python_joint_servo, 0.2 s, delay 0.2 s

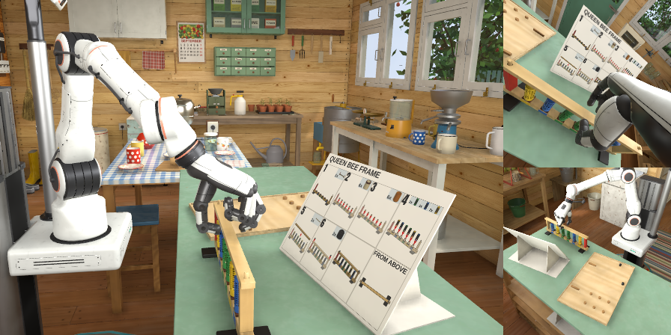R joints 56 10 105 26 60 -99, 475 -385 135, 2 -1 -100, 100 5 2, 22, tips 24 35 155, 24 95 157, 9 61 97, -15 59 84, -31 57 76. Torso joints 397. Base. Camera 386 -1229 486, 15 96 -23, 99 -15 1
arm.servo_j([0.980, 0.171, 1.825, 0.456, 1.053, -1.720])
arm.gripper.move(0.022)
arm.move_thumb(0.024, 0.035, 0.155)
arm.move_index(0.024, 0.095, 0.157)
arm.move_middle(0.009, 0.061, 0.097)
arm.move_ring(-0.015, 0.059, 0.084)
arm.move_little(-0.031, 0.057, 0.076)
torso.move(0.397)
base.move(0.000, 0.000, 0.000)

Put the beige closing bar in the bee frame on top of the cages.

arm.servo_j([0.978, 0.147, 1.771, 0.394, 1.124, -1.677])
arm.gripper.move(0.021)
arm.move_thumb(0.024, 0.036, 0.155)
arm.move_index(0.024, 0.096, 0.157)
arm.move_middle(0.008, 0.062, 0.104)
arm.move_ring(-0.014, 0.058, 0.092)
arm.move_little(-0.031, 0.056, 0.083)
